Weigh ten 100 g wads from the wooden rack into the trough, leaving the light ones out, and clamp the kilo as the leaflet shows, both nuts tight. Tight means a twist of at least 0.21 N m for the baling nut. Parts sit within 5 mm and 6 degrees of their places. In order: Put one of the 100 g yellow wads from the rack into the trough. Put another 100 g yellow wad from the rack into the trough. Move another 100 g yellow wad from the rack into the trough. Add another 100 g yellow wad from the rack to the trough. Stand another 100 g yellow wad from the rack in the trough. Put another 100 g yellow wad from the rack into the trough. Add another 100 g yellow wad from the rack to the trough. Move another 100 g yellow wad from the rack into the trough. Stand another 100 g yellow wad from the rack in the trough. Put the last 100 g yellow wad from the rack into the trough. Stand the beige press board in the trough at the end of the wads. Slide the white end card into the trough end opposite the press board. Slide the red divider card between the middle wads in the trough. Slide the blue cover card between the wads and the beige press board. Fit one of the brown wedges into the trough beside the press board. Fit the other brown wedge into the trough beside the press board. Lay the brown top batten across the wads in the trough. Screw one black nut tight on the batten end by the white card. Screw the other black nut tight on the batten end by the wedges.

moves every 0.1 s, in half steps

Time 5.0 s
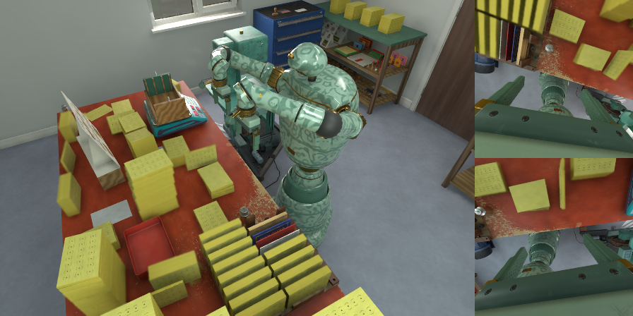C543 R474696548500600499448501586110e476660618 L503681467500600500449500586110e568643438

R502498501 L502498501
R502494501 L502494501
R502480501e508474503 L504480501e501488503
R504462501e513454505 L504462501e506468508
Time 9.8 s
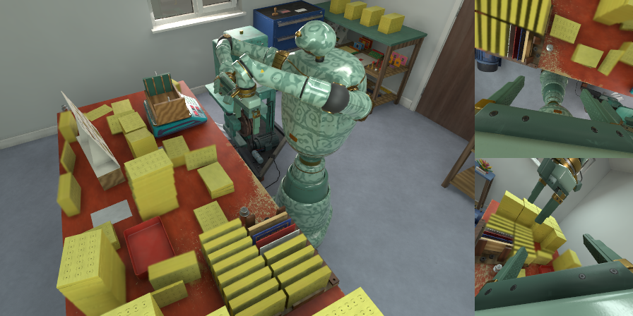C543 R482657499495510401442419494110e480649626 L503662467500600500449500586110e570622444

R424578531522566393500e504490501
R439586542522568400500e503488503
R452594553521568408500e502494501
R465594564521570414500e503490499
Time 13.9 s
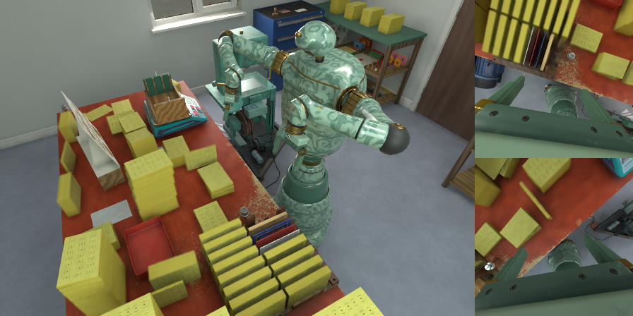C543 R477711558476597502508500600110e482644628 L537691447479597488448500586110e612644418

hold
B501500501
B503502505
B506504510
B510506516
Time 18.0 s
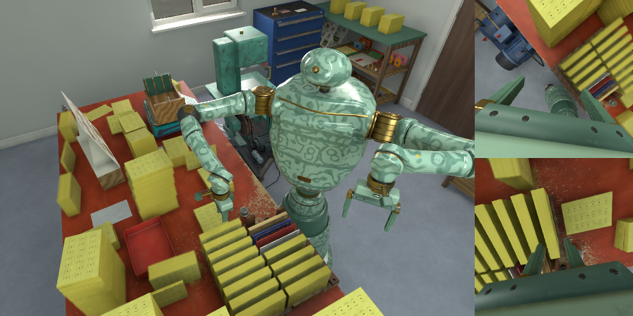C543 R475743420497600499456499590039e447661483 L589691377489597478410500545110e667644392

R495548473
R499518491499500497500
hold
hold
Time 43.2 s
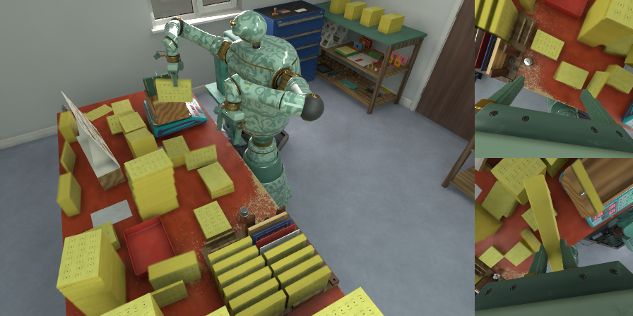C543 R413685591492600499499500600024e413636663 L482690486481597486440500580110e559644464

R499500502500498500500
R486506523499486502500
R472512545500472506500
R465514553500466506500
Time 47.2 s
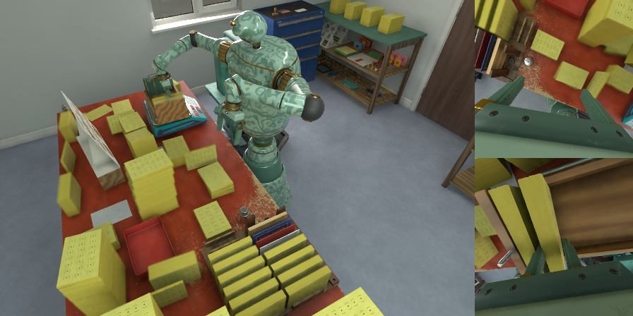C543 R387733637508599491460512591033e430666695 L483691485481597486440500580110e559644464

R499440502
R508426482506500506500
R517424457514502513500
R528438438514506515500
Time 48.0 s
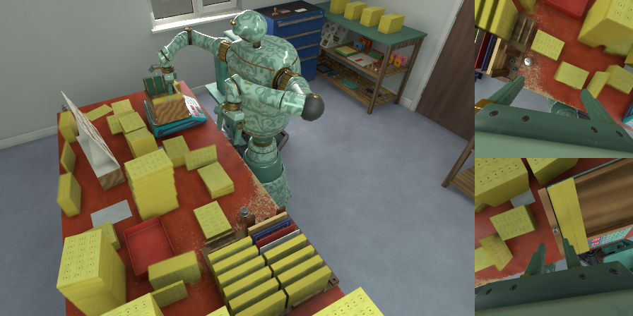C543 R396713618491600499472499596033e422658687 L483690486481597485440500580110e559644464

R543494426496522511500
R543494424496522511500
R543494426495522513500
R544494426495522513500
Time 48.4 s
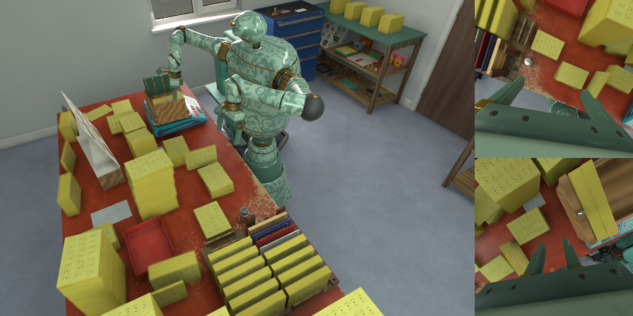C543 R404712603482598499486499599033e414650674 L483690485481597486440500580110e559644464

R542496432496522511500
R526498456497514508500
R510498484
hold
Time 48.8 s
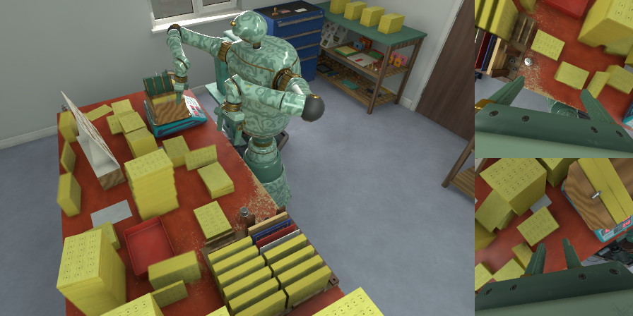C543 R411711591475597500499500600033e410644661 L483691485481597486440500580110e559644464

hold
hold
hold
B501501501
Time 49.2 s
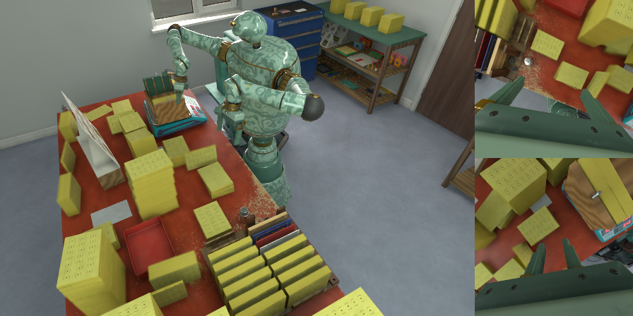C543 R411711591475597500499500600033e410644661 L483691485481597486440500580110e559644464

B503503505
R500500500 B505507512
B508511519
B512515525
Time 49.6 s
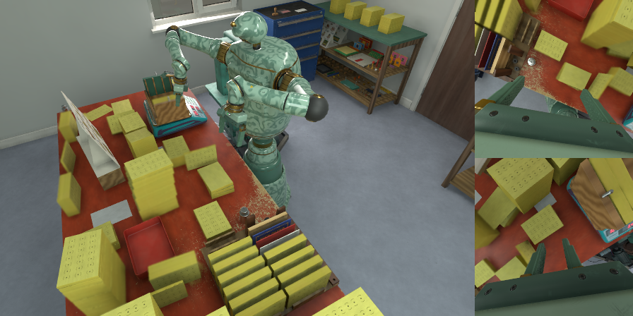C543 R411711584475597499495500600033e408644654 L486690481481597485437500578110e564644462

B515518530
B517522536
B519525541
B521528546
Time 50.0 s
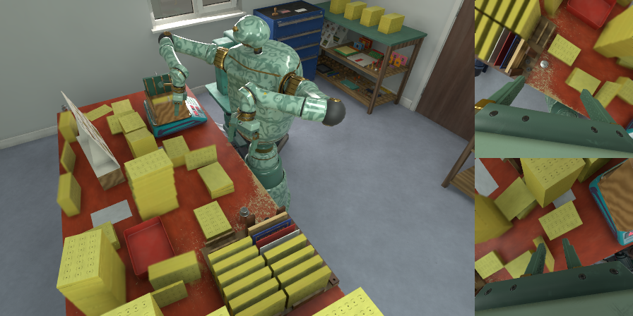C543 R413711560476597496485500599033e402644629 L498690465483597483429500571110e578644454

B523530550
B525533553
B526535556
B527536559
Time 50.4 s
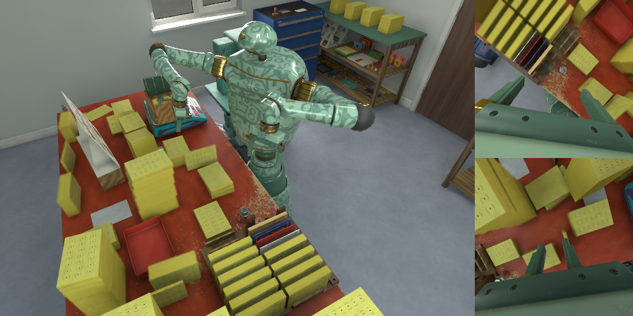C543 R420711525477597492469500595033e399644591 L520690444486597481419500559110e600644447

B528537561
B528538562
B528538562
B528538561
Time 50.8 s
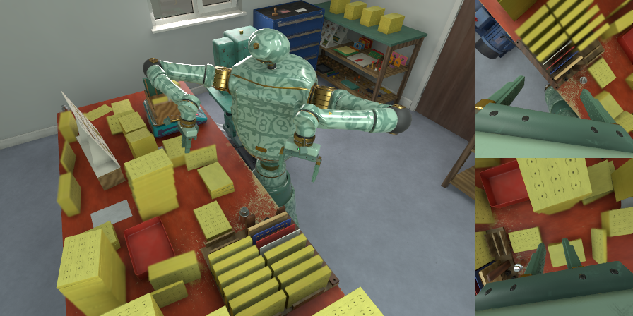C543 R436711486478597488452500588033e403644547 L549691425490597478410500543110e627644442

B527537559
B527536558
B526535556
B524533553
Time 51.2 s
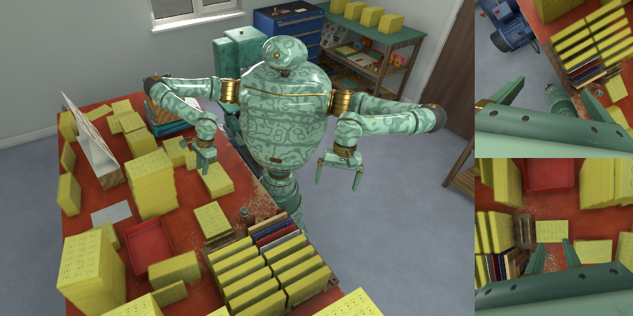C543 R458711452481597485438500578033e414644507 L579691412493597477404500526110e653644442

B523530549
B521527545
B518524540
B516521535
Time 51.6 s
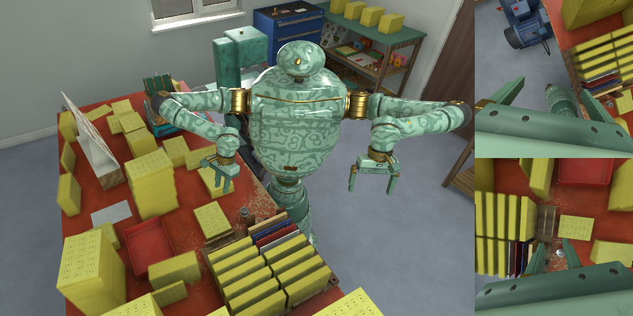C543 R479711429483597482428500569033e428644477 L604691406497597476401500513110e673644446

B514518529
B511514523
B508510517
B506506511
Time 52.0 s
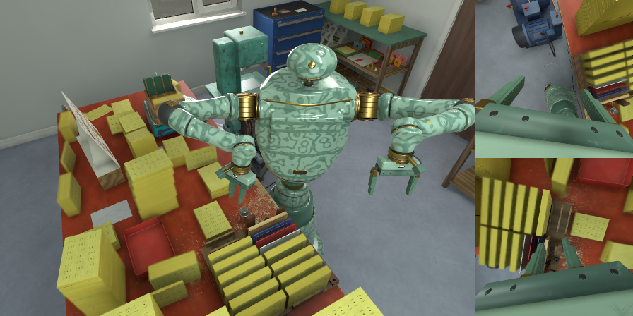C543 R491711417484597481423500563033e437644462 L618691404498597476400500506110e684644449

hold
hold
hold
hold
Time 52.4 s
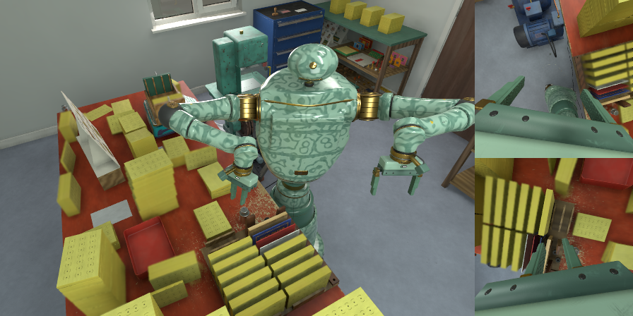C543 R492711416485597481422500563033e437644460 L619690404499597476400500505110e685644449

hold
hold
hold
hold
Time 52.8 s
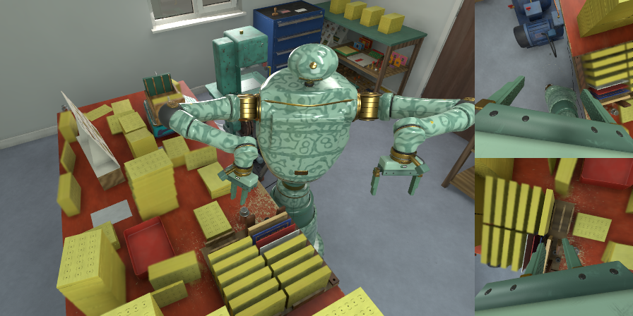C543 R492711416485597481422500563033e437644460 L619691404499597476400500505110e685644449

R500528477504510495505
R497556453507520492500
R497568442508522490500
R497566442508522490500
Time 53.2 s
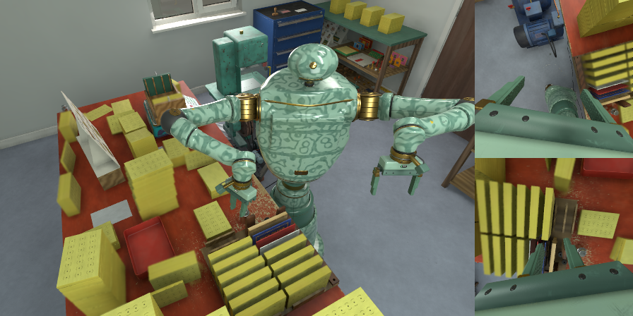C543 R491719410487598486429501570038e440649455 L619691404499597476400500505110e685644449

R498566444506524489500
R499566442506524489500
R499566442506522489500
R497566442506522489500
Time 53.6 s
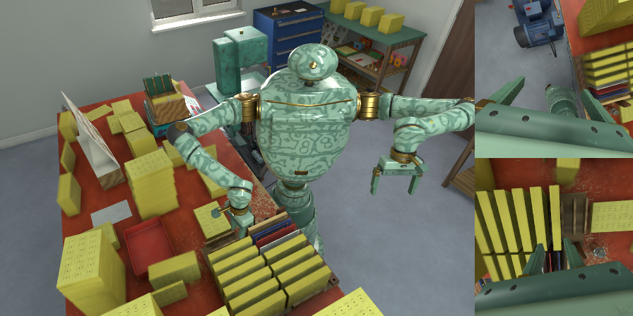C543 R491735396493600494444501583038e445656446 L619690404499597476400500505110e685644449

R497564442506524489500
R500560445506522489500
R501538466503512492500
R499514489501504498500
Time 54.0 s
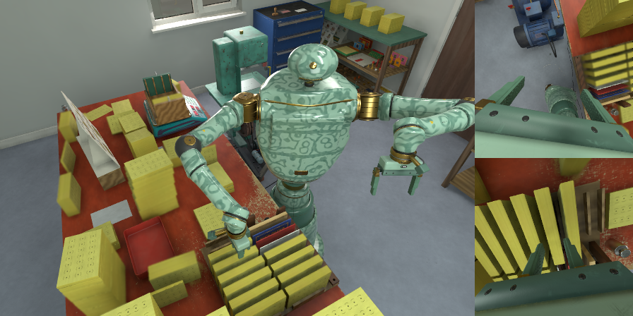C543 R491747385500600500456500590038e451664440 L619691404499597476400500505110e685644449

hold
hold
R500498500498500499500
hold
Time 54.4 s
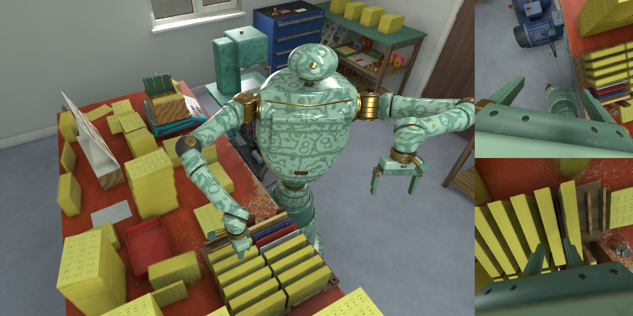C543 R490747385500600500456500590038e451665440 L619691404499597476400500505110e685644449

R502518501
R506556502
R505574504
R502562501
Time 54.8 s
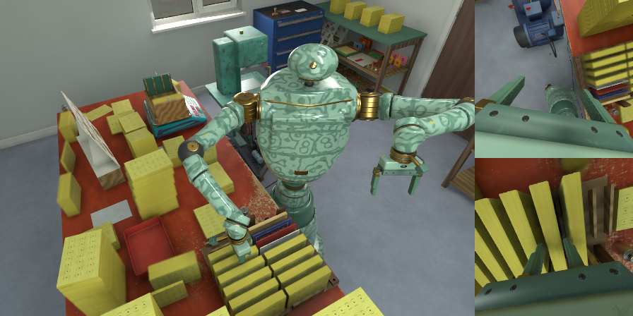C543 R491757386500600500456500590038e453670438 L619691404499597476400500505110e685644449

R500538500
hold
R499502502
hold
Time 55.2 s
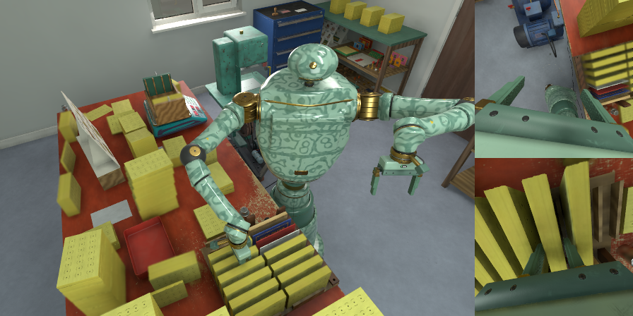C543 R491762385500600500456500590038e454673438 L619690404499597476400500505110e685644449

R500500500500500500484
hold
hold
hold
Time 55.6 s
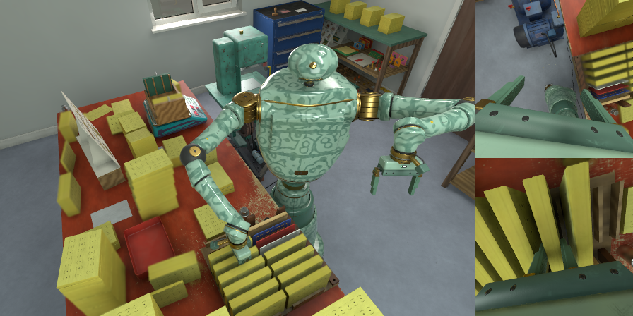C543 R491762385500600500456500590025e454673438 L619691404499597476400500505110e685644449

hold
hold
R500484500500500500497
R500458500
R499434502
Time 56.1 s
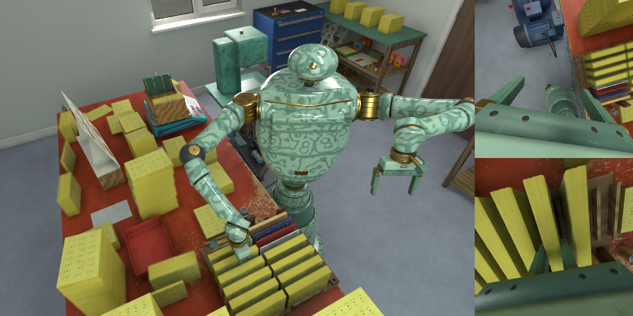C543 R491760385500600500456500590024e454671438 L619691404499597476400500505110e685644449

R499422502
R499412502e489450507
R500400500e490440509
R499392502
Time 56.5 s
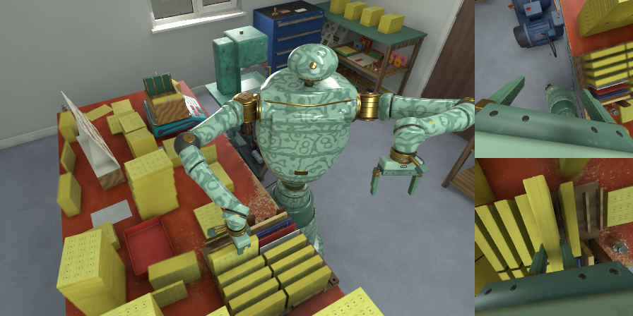C543 R491740385500600499456501590024e451660441 L619691404499597476400500505110e685644449

R501390504
R500398517500496500500
R503410535499488502500
R503422547499480504500
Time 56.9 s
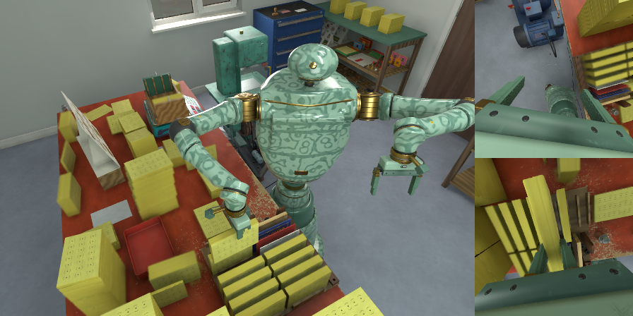C543 R491718389499600498453501588024e447649446 L619691404499597476400500505110e685644449

R504428556499476504500
R504430563499476504500
R503430565499476504500
R504432563499476504500
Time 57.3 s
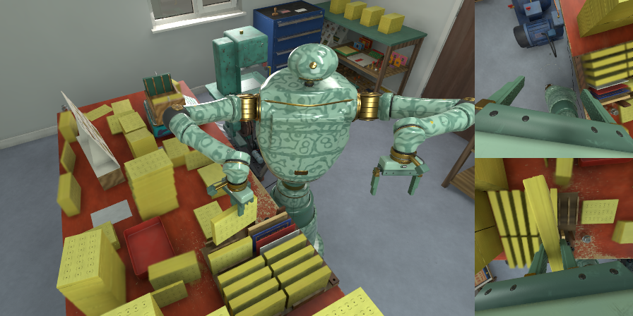C543 R492703402497600496438502578024e442642454 L619691404499597476400500505110e685644449

R504432561499476504500
R506432563501476504500
R504432563501476503500
R504446550499482502500
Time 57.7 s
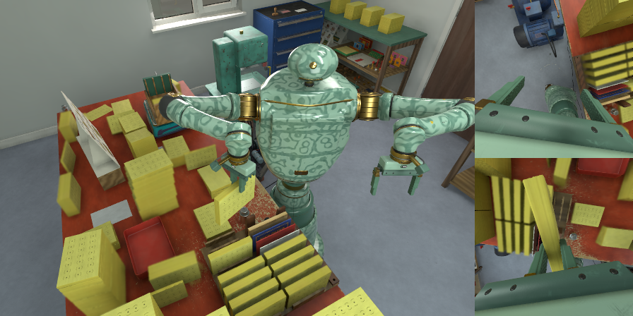C543 R493688415496600494425501566024e439636463 L619691404499597476400500505110e685644449

R502474524
R500494506502498501500
hold
R500498500
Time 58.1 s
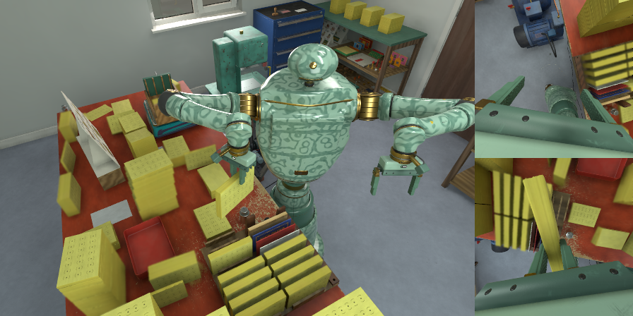C543 R493685418496600493422501563024e438635465 L619691404499597476400500505110e685644449

B498499497
B492495488
B484490476
B475485464
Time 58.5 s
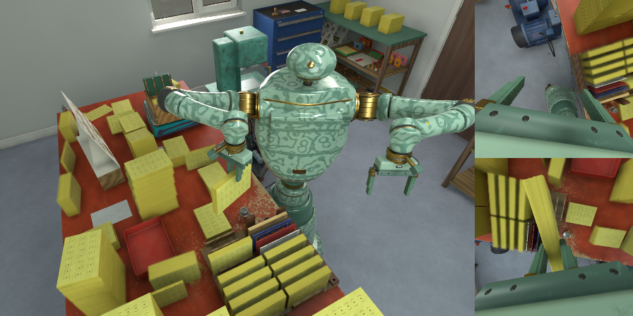C543 R489685423495600494425500566024e435635473 L614691405498597476400500509110e680644448

B468482454
B462479446
B458476441
B456476438
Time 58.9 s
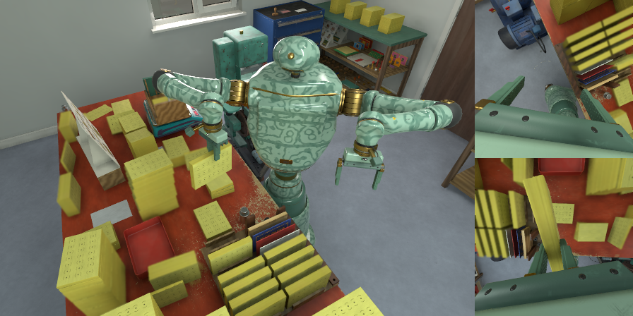C543 R471685448494600495434500575024e423635510 L592691413495597477402500522110e662644447

B457476438
B459477442
B463479448
B469483456
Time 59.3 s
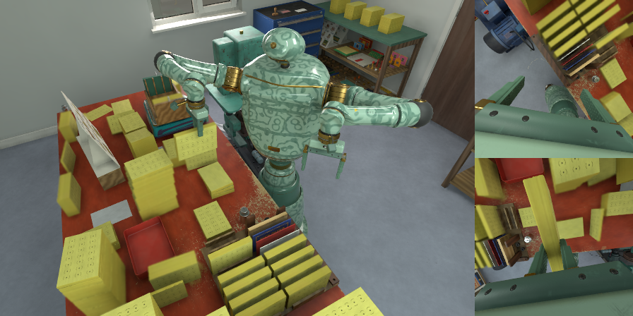C543 R451685489494600495450501587024e417635553 L564690431490597478409500540110e641644449

B477487467
B486491479
R502500494 B494495491
B497495493
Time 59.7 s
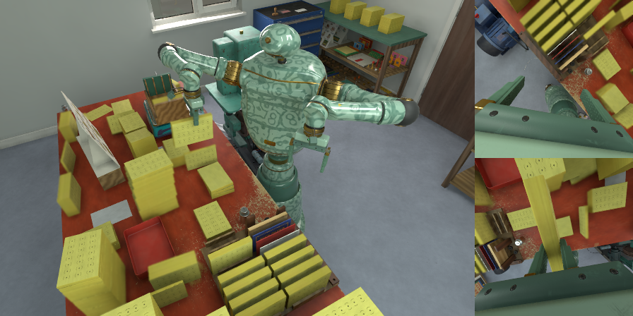C543 R447685504493600496456501590024e417635570 L555690438489597478412500547110e633644451

B496489485
B493481474
B489473464
B486467455
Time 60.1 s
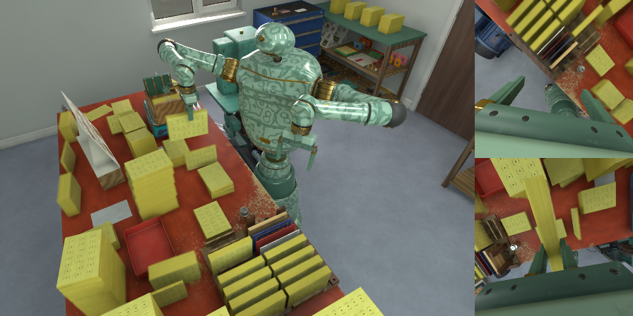C543 R438685518493600497463500593024e413635586 L541691444487597480415500553110e620644452

B484464449
B482461445
B481459443
B482459443
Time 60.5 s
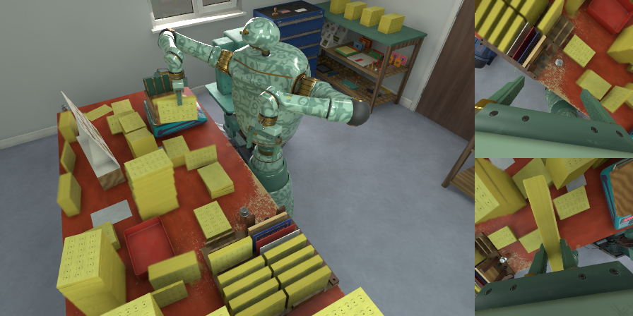C543 R422685551492600498479500598024e409635622 L512691462484597482425500566110e592644457

B483460445
B484463449
B486468456
B489474465
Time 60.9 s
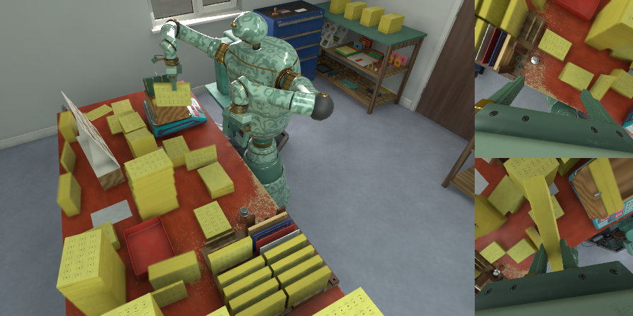C543 R412685585492600499494501600024e410635657 L487690483482597484436500577110e565644465

B492481474
B495489485
hold
hold
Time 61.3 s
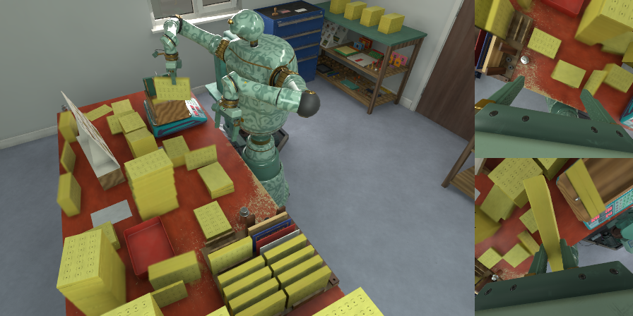C543 R410685596492600499499501600024e412635668 L480690491481597485440500580110e557644469

hold
hold
hold
R485506525499486502500
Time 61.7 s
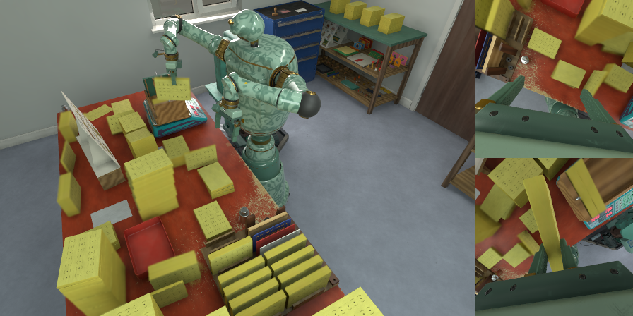C543 R411685596492600499499501600024e412635668 L480690490481597486440500580110e557644469

R471512547500470506500
R465516560500464506500
R464516562500464506500
R465516560500466506500
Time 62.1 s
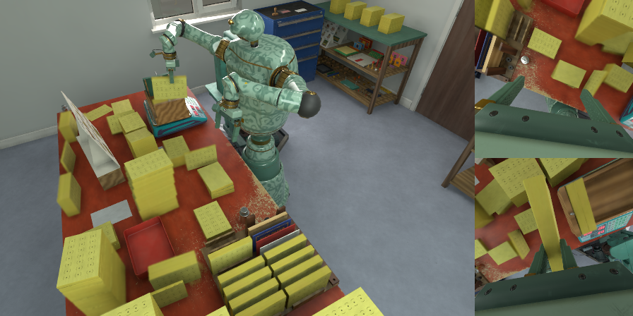C543 R404688606489599497477500597024e414645681 L480690490481597486440500580110e557644469

R467514552500468506500
R480508533501480504500
hold
hold
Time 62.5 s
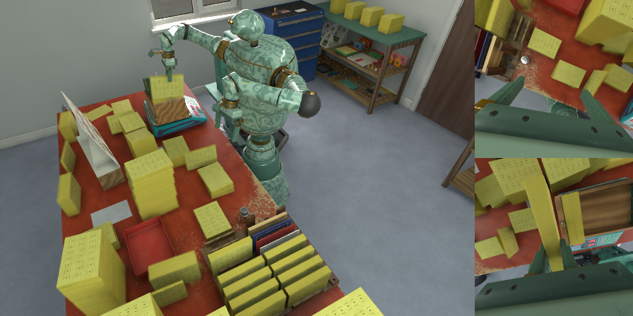C543 R399690615486599494460500591024e418651688 L480690490481597486440500580110e557644469

hold
hold
hold
R501498503
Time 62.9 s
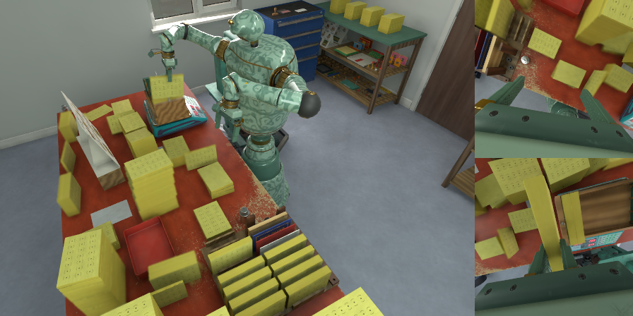C543 R399690615486599495460499592024e417651688 L480690490481597486440500580110e557644469

hold
hold
R481504542
R462510584
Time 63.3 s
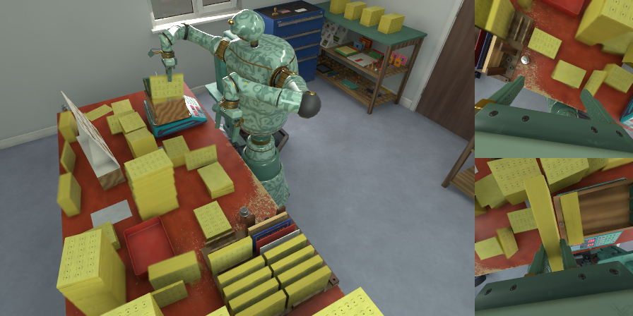C543 R397691618486599495460499592024e419653690 L480691490481597486440500580110e557644469

R456512603
R457514601
R462522586
R467534571
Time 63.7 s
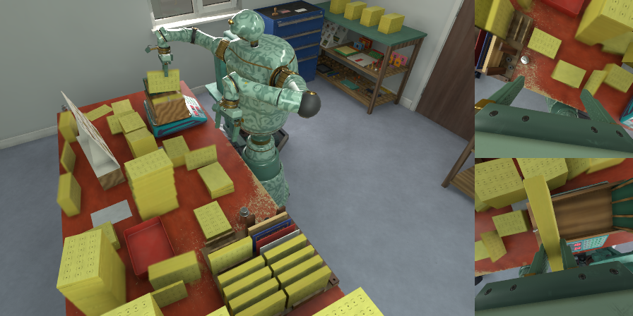C543 R389694637486599494460500592024e429664702 L480690490481597486440500580110e557644469

R479558543502500501500
R492580518
R497590503e516524508
R498588499e511522506
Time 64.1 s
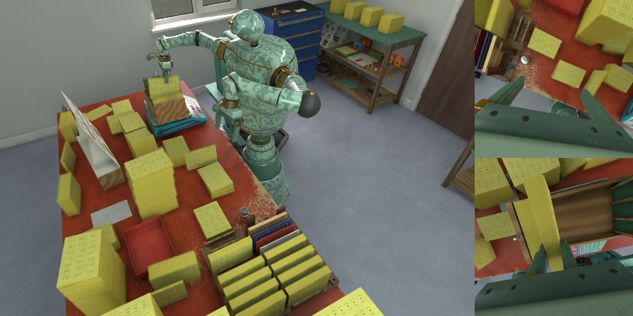C543 R385708645487599495460499592024e434669705 L480690490481597486440500580110e557644469

R501576498
R504560501
R513534505
R521514507501500498500
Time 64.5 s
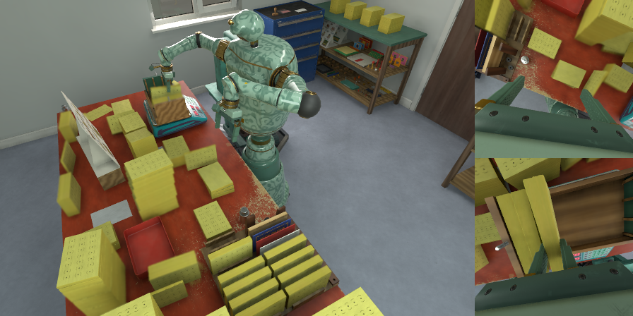C543 R386724645487599495460499592024e436672706 L480690490481597486440500580110e557644469

R508506503504500489500
R491510497509500480500
R485518495510500478500
R489524494506500483500
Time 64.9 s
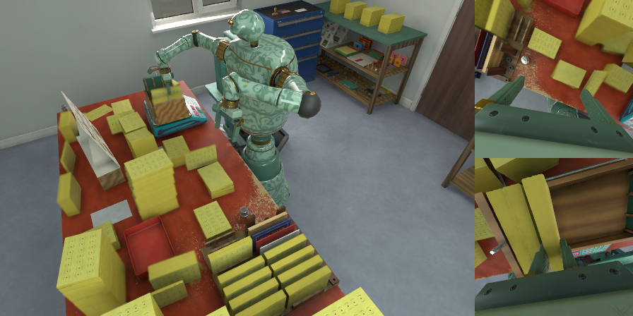C543 R385726645498600500460499592024e430667702 L480691490481597486440500580110e557644469

R493526495493500485500
R497526497481500487500
R499524497484500492500
R499520497
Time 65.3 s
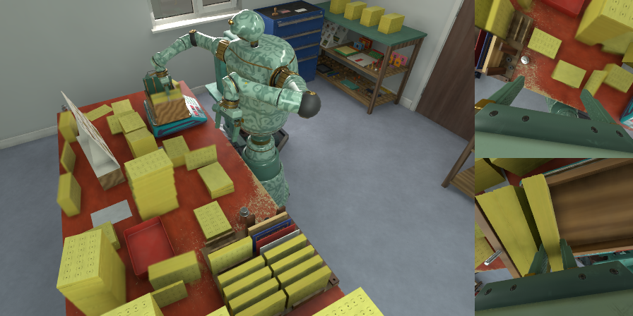C543 R384732644508599492460511591024e429667701 L480690490481597486440500580110e557644469

R501510498
R500502500500500500509
hold
hold
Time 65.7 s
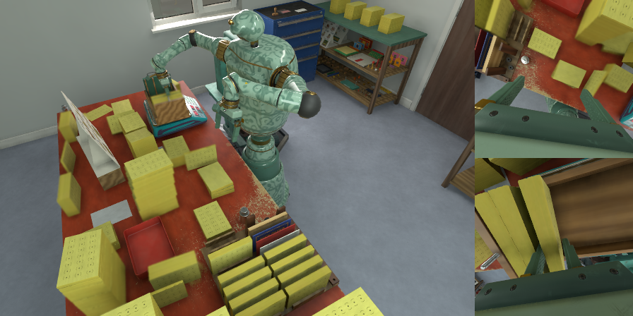C543 R384734644508599491460511591033e428667701 L480690490481597486440500580110e557644469

hold
R500494500
R499468502
R502440501501500503500
